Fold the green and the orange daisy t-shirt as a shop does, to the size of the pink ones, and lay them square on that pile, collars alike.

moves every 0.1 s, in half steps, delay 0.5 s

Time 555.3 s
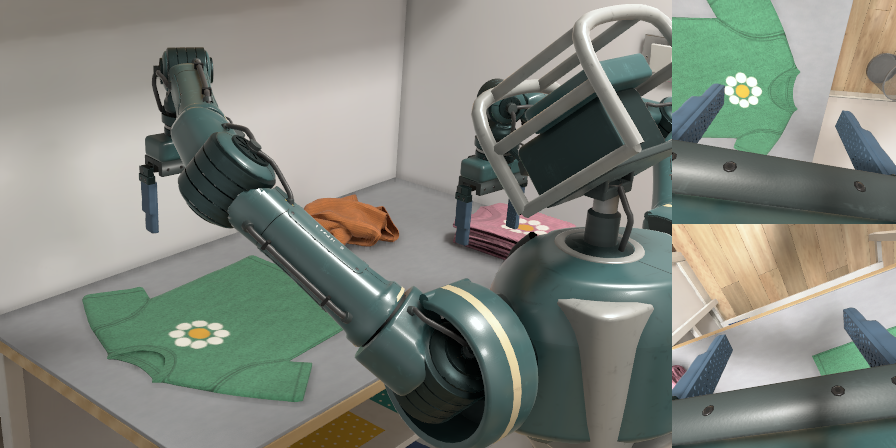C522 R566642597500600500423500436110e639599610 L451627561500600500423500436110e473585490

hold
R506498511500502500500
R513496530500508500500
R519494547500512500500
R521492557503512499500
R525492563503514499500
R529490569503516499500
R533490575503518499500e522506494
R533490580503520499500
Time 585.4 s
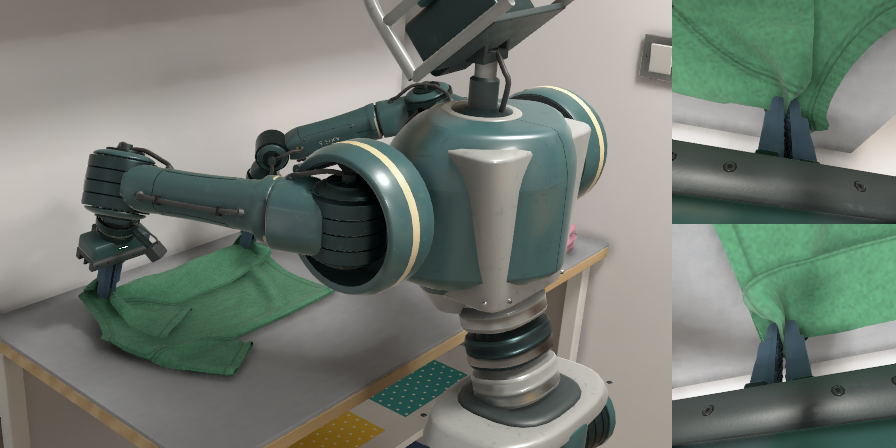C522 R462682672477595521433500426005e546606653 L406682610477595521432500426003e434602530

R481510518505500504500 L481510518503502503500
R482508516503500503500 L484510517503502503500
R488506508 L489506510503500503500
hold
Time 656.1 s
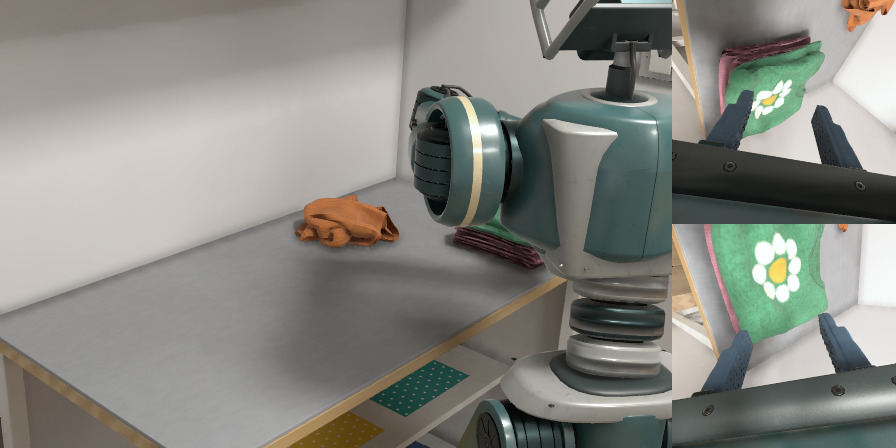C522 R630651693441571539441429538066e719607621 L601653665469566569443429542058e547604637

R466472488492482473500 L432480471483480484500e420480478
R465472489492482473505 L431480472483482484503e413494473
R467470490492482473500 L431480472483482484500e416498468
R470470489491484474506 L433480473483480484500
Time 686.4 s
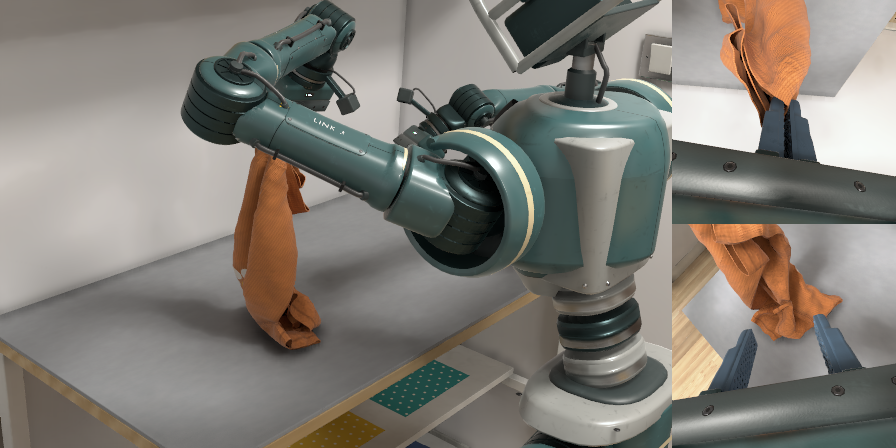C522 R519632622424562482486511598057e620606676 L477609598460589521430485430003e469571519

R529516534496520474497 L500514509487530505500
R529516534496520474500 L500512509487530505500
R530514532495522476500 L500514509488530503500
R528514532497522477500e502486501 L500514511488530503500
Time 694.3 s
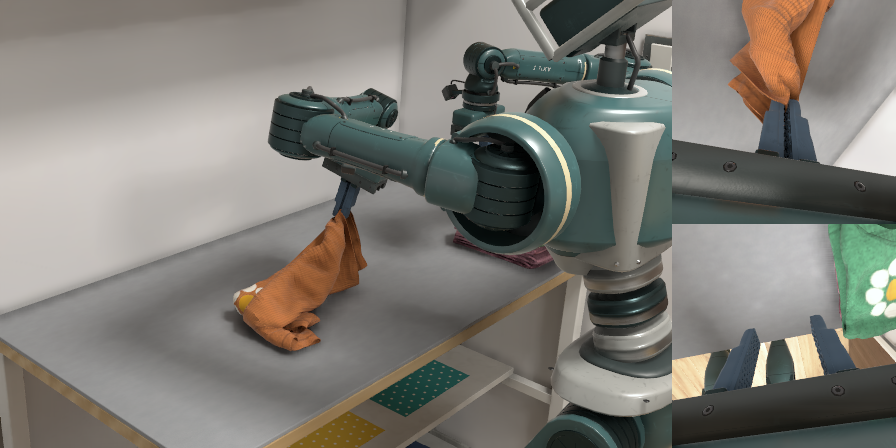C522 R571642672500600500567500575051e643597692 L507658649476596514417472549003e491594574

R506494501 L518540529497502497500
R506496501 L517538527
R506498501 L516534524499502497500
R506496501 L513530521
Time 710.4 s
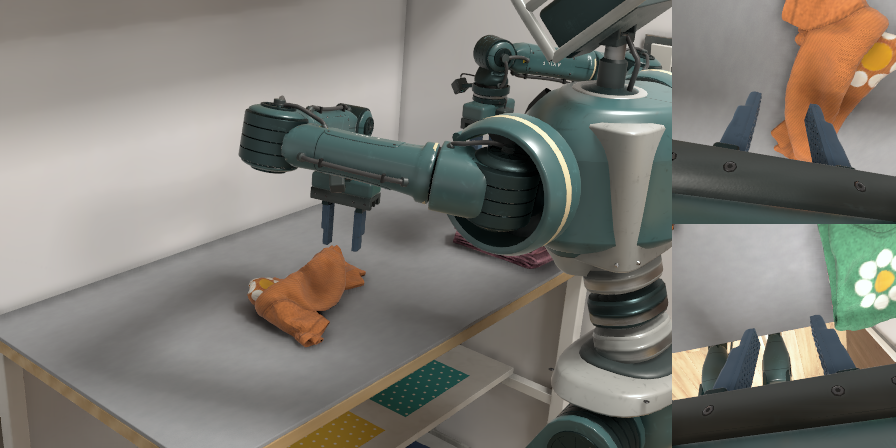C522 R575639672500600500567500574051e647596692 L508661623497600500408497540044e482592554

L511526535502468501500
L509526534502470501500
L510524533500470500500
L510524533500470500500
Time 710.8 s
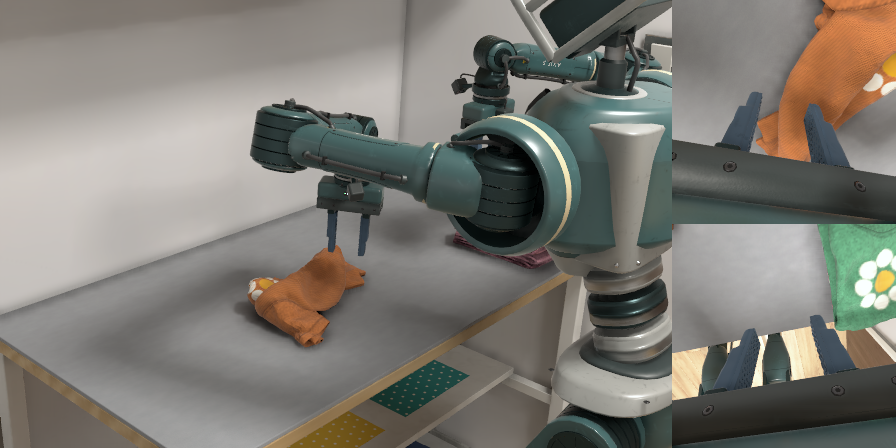C522 R575639672500600500567500574051e647596692 L510667631496600499401497515041e485595563

L510522533502472501500
L509522530501474503497
L508520527501476503497
L509520526500476500500
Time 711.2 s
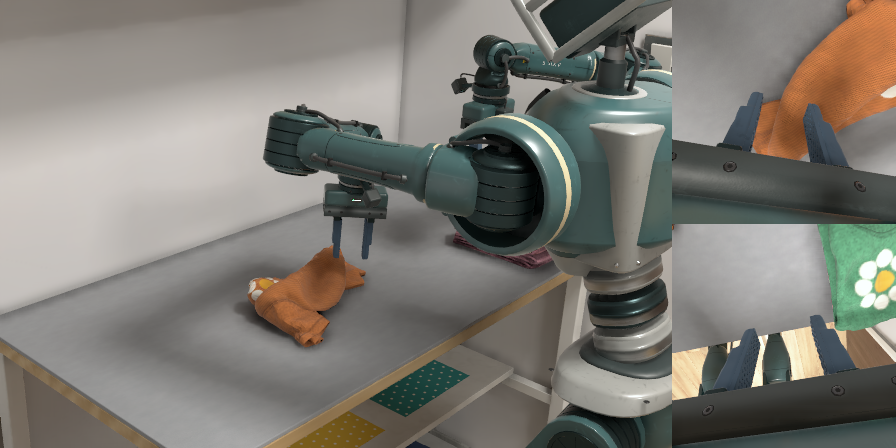C522 R575639672500600500567500574051e647596692 L512673639496600499400496492041e489599571

L507518525500478500500
L506516522502480501500
L506514520502482501500e516506518
L505512518502484501500e516500518
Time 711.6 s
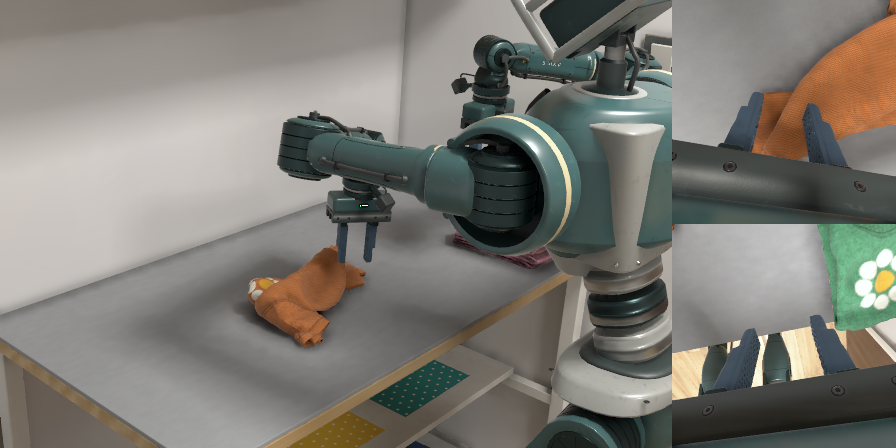C522 R575639672500600500567500574051e647596692 L514678646495600498404495471038e494603578

L504506511e509504510
L501504503500498500500e503504503
hold
hold
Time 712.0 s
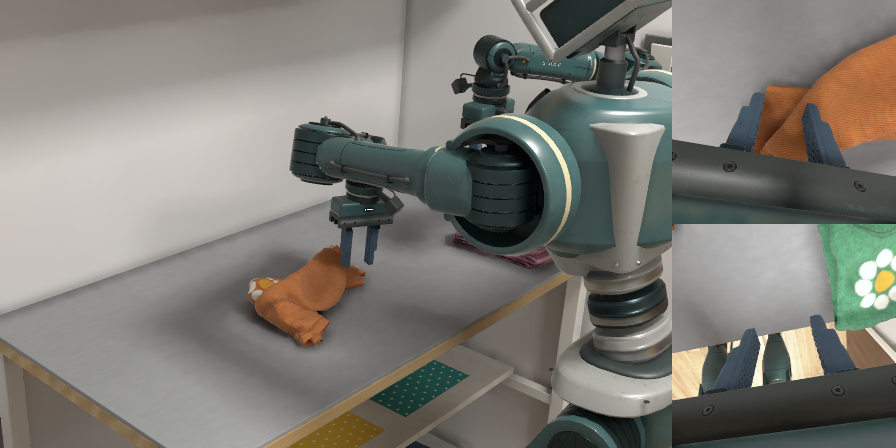C522 R575639672500600500567500574051e647596692 L516682651496600497410495456038e498606582

hold
hold
hold
L498512499
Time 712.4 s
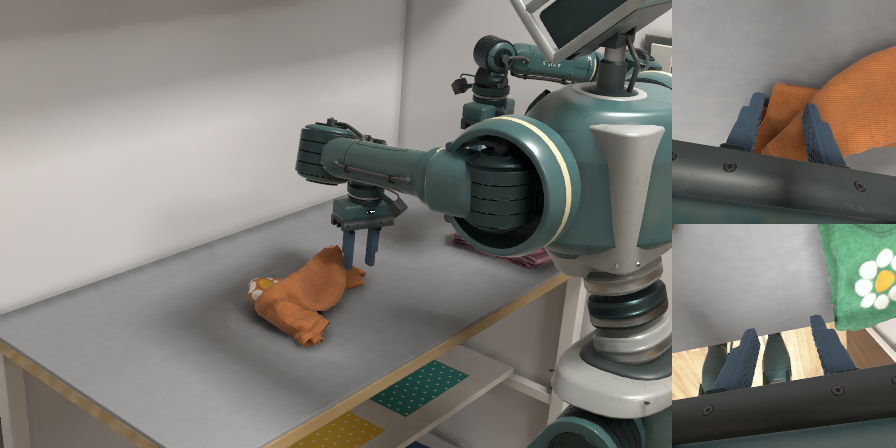C522 R575639672500600500567500574051e647596692 L516683652495600497413495451038e500607585

L497524501
L497534501
L497538501
L497536501
L497530501
L498518499
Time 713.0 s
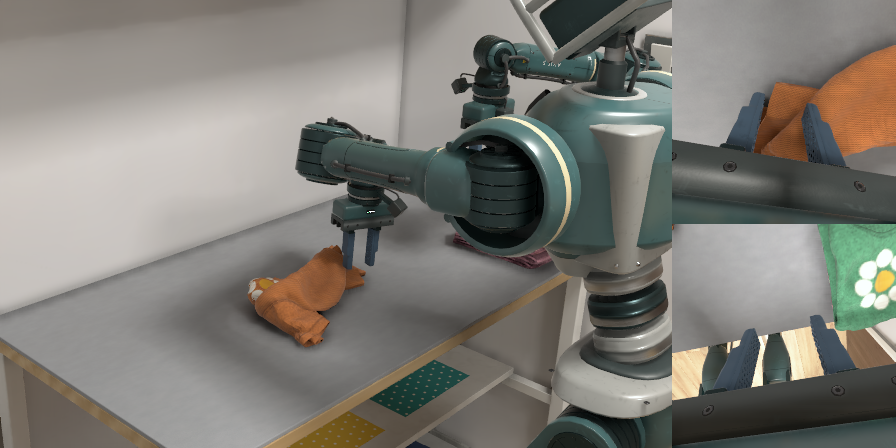C522 R575639672500600500567500574051e647596692 L516684652495600498413495451038e500607585

hold
hold
hold
L495508496500500500492
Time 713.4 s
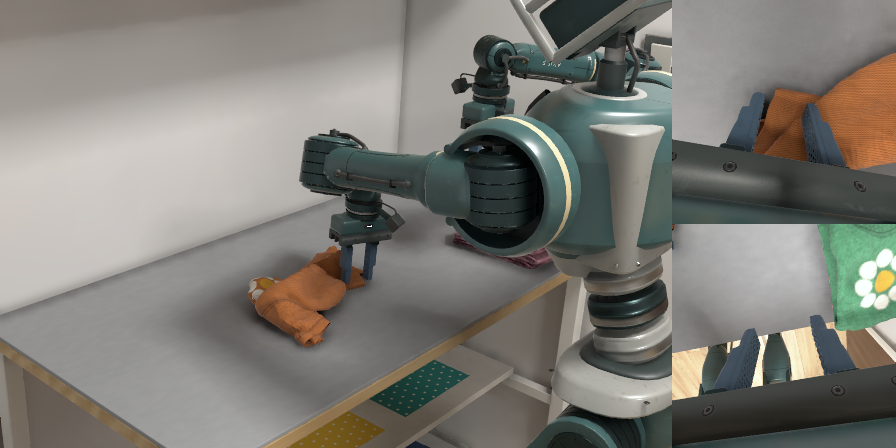C522 R575639672500600500567500574051e647596692 L516692653495600497413495451038e502612586

L493508495501500498485
L492508494499500497500
L495508496499500497490
L493510495
L495508496501500498491
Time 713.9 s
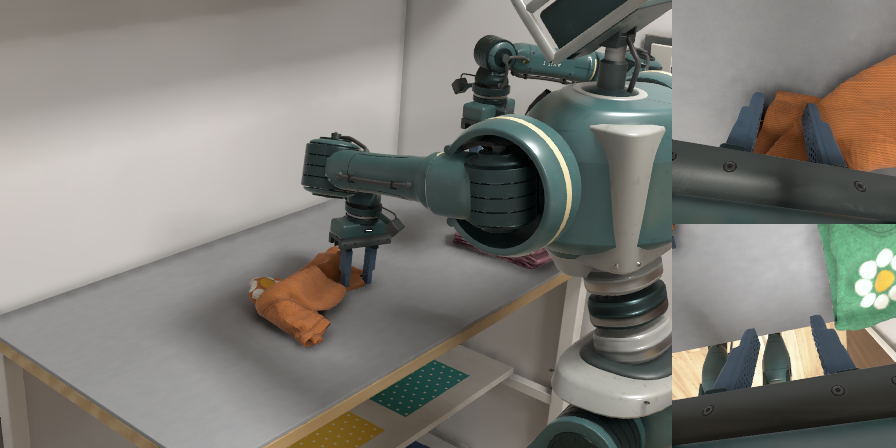C522 R576639672500600500567500574051e647596692 L516693653495600498413494451038e502613586

L492508494501500498492
L493510495
L495510496499500497495
hold
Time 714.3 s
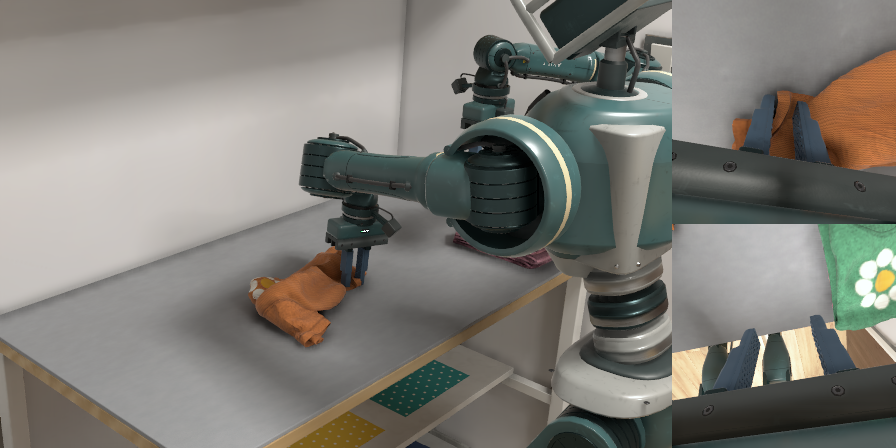C522 R575639672500600500567500574051e647596692 L514693652494600497413494451017e501612585

hold
hold
hold
L497486497501506498500
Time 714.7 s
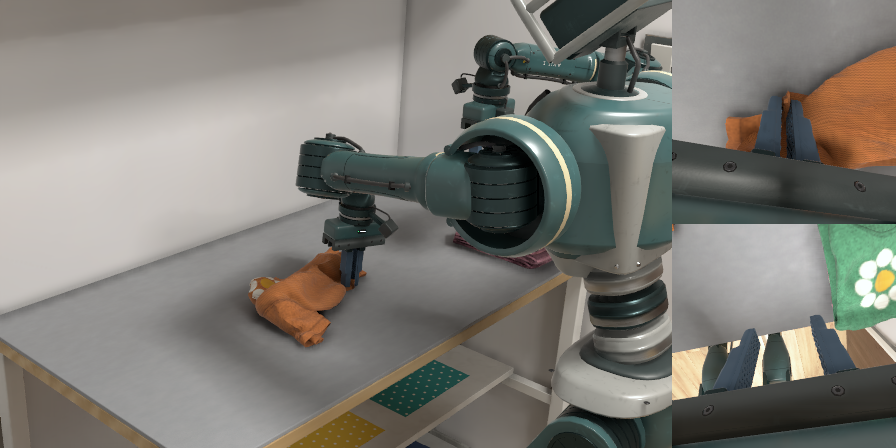C522 R576639672500600500567500574051e647596692 L513693651495600498413494451007e500612584

L498464495502510496500e485474489
L497448497502510494500e483466488
L502444496502510494500
L502444496502512496500
L499448497502512496500
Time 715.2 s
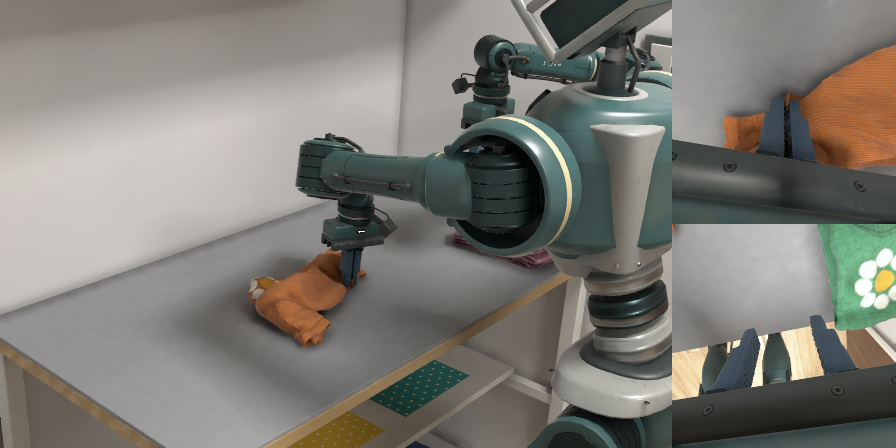C522 R576638672500600500567500574051e647596692 L512693651495600498413494451003e500612584

L487460494499514497500
L479474489499518497500
L471476485500522500500
L466474483500524500500
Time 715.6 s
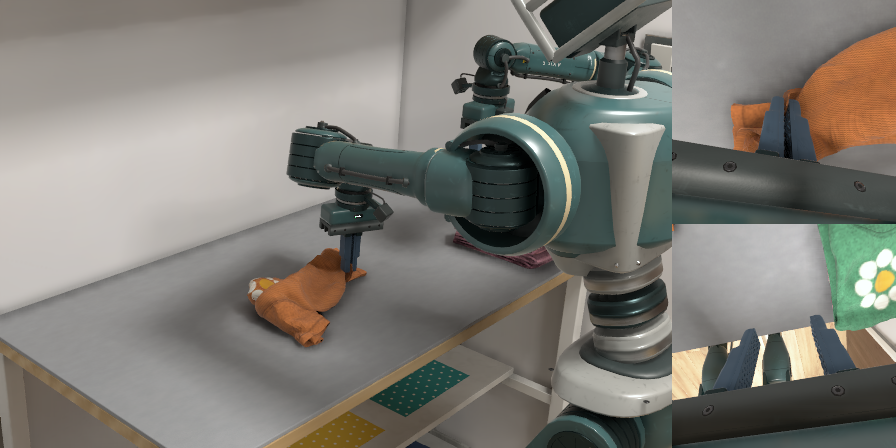C522 R575639672500600500567500574051e647596692 L512683650498600500410498457003e496607581

L462470481500528500500
L459468480500530500500e483478473
L457468479500532500500
L457468479500532500500
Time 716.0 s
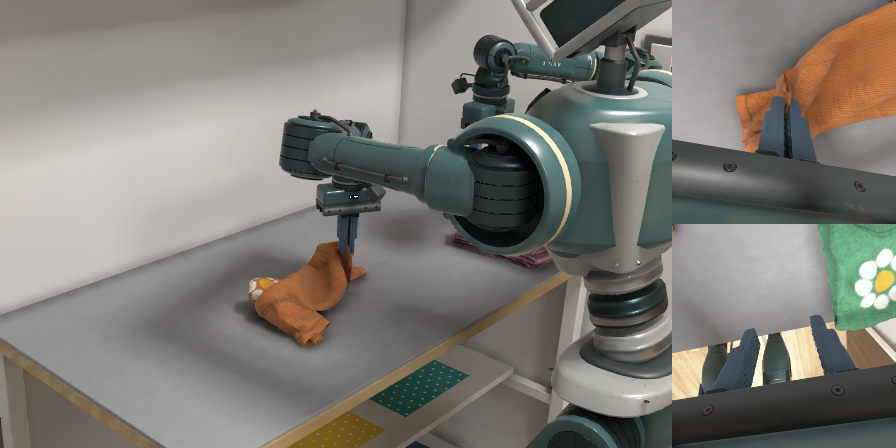C522 R575639672500600500567500574051e647596692 L510674649500600500405500467003e494602578

L457468479500532500500
L459466480500532500500
L460468481500530500500
L464472482500528500500
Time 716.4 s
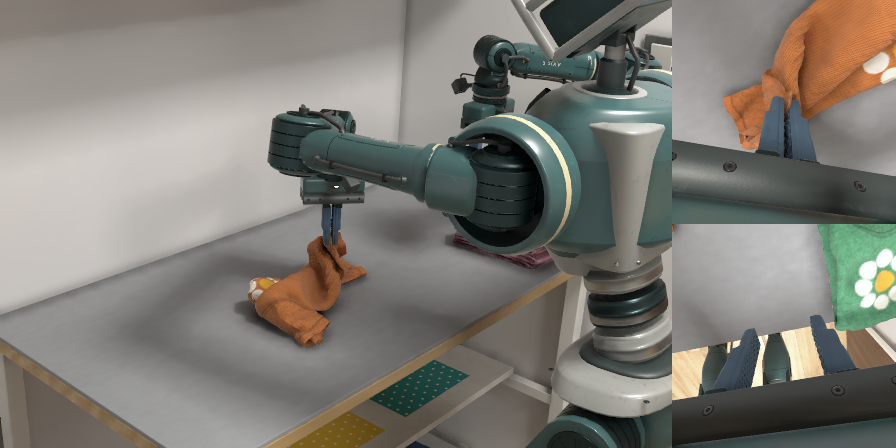C522 R575638672500600500567500574051e647596692 L502668645500600500401500487003e490599572

L469476486500524500500
L474480489499518502500
L485488494499510502500
hold
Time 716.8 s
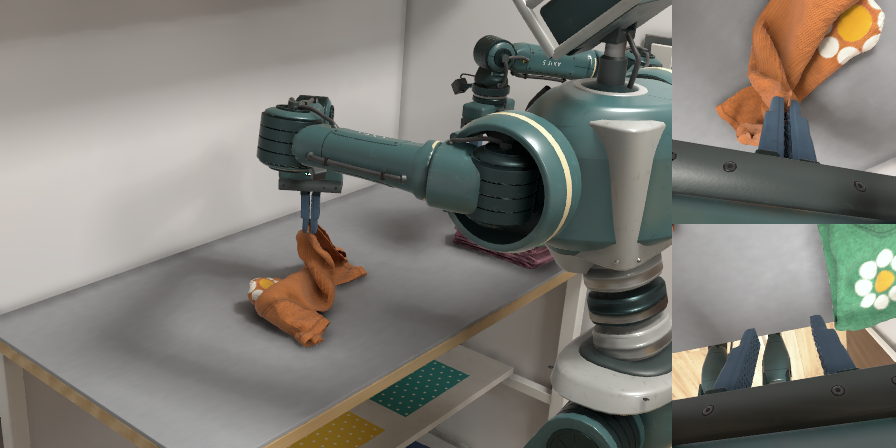C522 R575639672500600500567500574051e647595692 L492661640500600500401500511003e486596566

hold
hold
hold
hold
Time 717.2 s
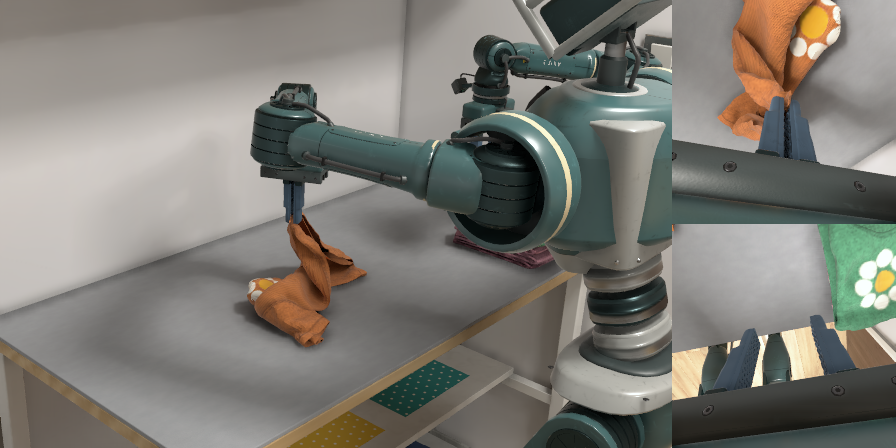C522 R575639672500600500567500574051e647595692 L486656637500600500404500527003e485594562

hold
hold
R486510498 L498500499500502500500
R470522494500500500497 L497500501500504500500
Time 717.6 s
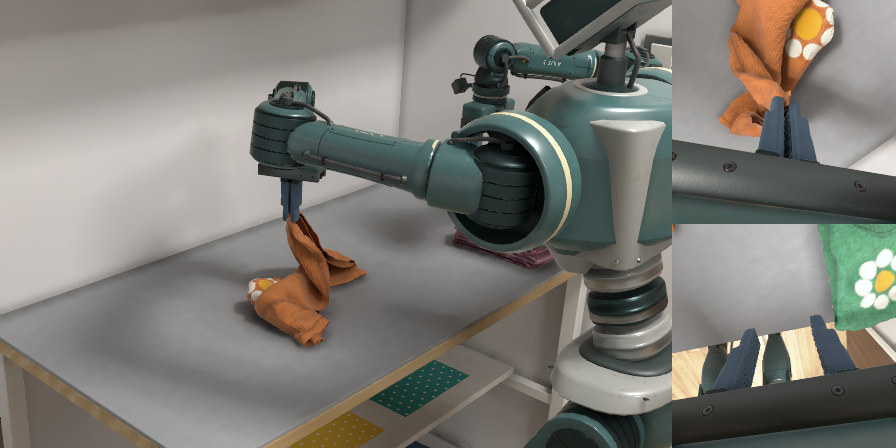C522 R575639672500600500567500574051e647595692 L485655637499600500405499530003e485593562

R460532491500502500500 L494502504501504498500
R456536492499504502500 L496502505501504498500
R449538491499504502500 L496500505500504500500
R446540490499504502500 L496500505499506502500
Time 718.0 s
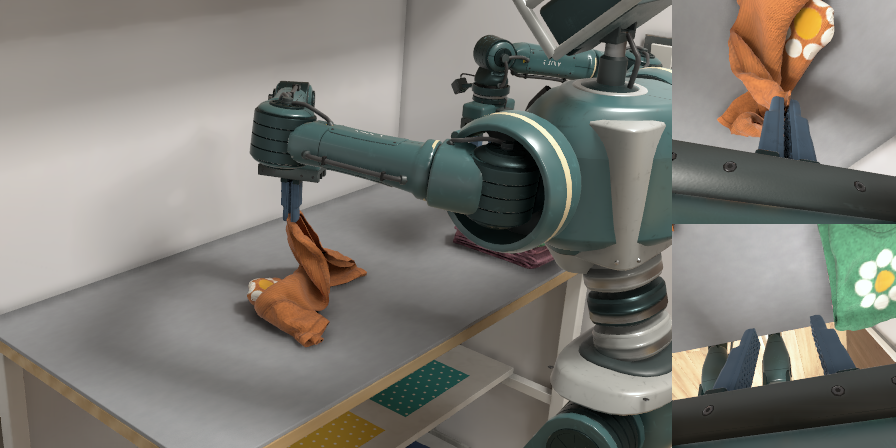C522 R575639672500600500567500574051e647595692 L485655637499600500405499530003e485593562

R440546487499504502500 L495500507500506500500
R438548486499504502497 L495500507500506500500
R436548487499504502500 L493500506500506500500
R436548487499504502500 L494500504500506500500
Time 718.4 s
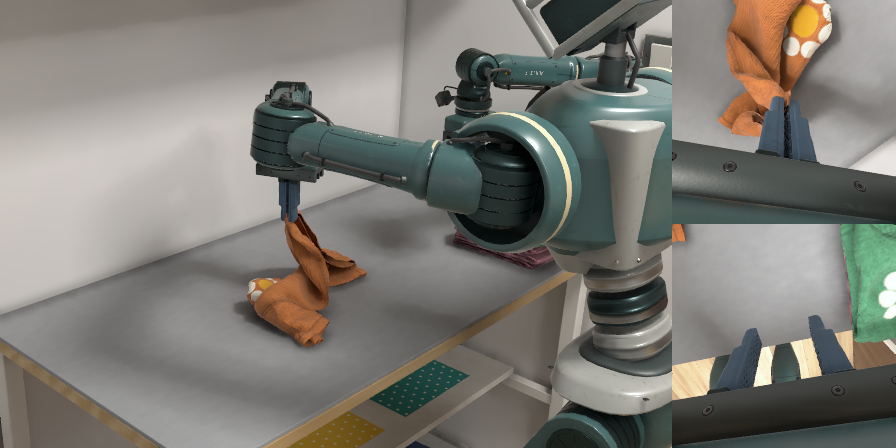C522 R566646671500600499568501573048e639598693 L484655637500600500405500533003e485594562

R434550487499504502500 L494500504500506500500
R434550487499504502500 L493500506500506500500
R436548487499506502500 L493500506500506500500
R438548488499506502497 L495500507500506500500
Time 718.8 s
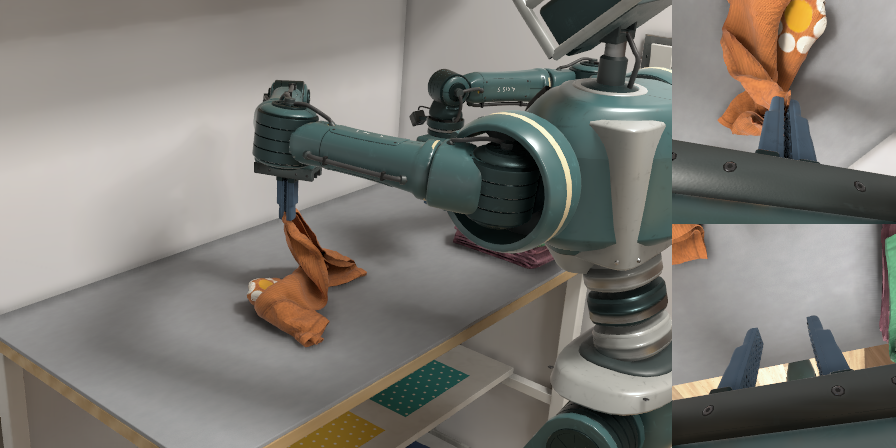C522 R553655668499600499570502571045e627602693 L483655639500600500407500537003e485594564

R439546489498504504500 L493500506500504500500
R443542491 L494500504500504500500
R448538490499504502500 L496500505500504500500
R452534490 L496500505500506500500
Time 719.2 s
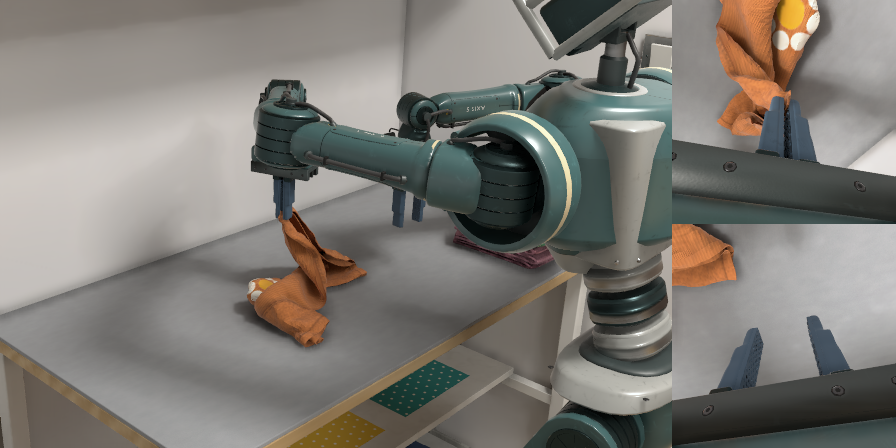C522 R539666666498600498573503569045e613607690 L481655640500600500409500541003e486594565

R460530491499502502500 L497500503
R467526495501502503500 L497498503
R480516496 L499498502500502500500
hold
